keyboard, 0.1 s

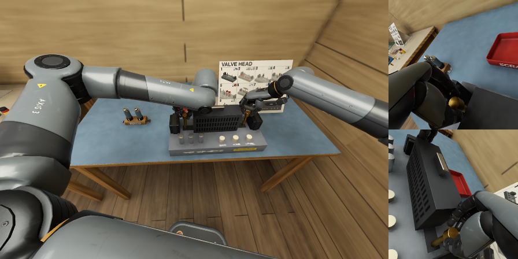R 253 406 465, 0 100 1, -76 0 65, 20, tips 16 30 122, 25 65 124, 6 67 124, -14 43 56. L -44 408 450, 1 100 0, 86 0 -51, 20, tips 14 -28 124, 25 -66 125, 6 -63 124, -13 -41 57. Camera 1357, 0 75 66, 100 0 0

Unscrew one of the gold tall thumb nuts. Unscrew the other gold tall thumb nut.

R> d1 e7 thumb 0 -1 0 L> w1 e7 z4 thumb 0 2 0 index 0 -2 0 middle 0 -2 0
